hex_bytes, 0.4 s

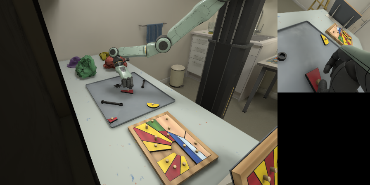R -89 523 912, 2 100 -3, 54 -4 -84, 9, tips 22 36 129, 23 77 131, 8 52 89, -13 48 80. Base. Camera 566, -1 53 85, 100 2 0

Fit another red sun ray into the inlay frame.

8038048637FC8007F2EBB800800800800800800800800800800800800800800800
